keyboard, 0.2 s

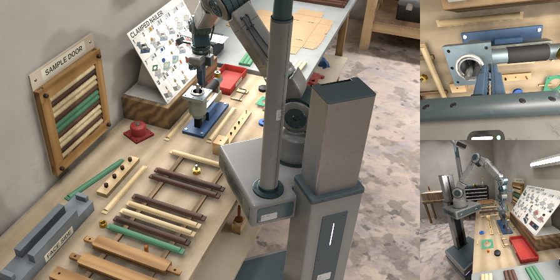R -37 983 1704, 0 100 0, 42 0 91, 3. Base. Camera 1179, 0 59 81, 100 1 0

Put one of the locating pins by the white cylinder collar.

> f3 s1 x3
